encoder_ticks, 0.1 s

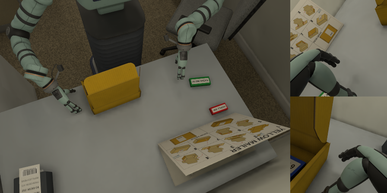R joints 3 46 5 116 83 -74 46, 438 -302 865, 1 50 -87, 100 -1 0, 81, tips 13 -11 103, 18 89 104, 4 90 105. L joints 44 64 -48 126 63 -82 78, 457 194 889, 0 0 -100, -97 26 0, 73, tips 12 3 105, 17 -82 106, 3 -82 105. Torso joints 244. Base. Camera 844 -183 1760, -33 19 -93, 36 93 6
2081,2567,2106,3363,2987,1211,2568,81,13,-11,103,18,89,104,4,90,105,2552,2780,1506,3482,2770,1117,2940,73,12,3,105,17,-82,106,3,-82,105,244,0,0,2048

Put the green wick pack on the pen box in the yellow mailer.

2082,2567,2105,3363,2986,1210,2569,81,13,-11,104,18,89,104,3,90,106,2531,2824,1530,3407,2786,1220,2831,73,12,3,105,18,-83,106,3,-83,105,244,0,0,2048
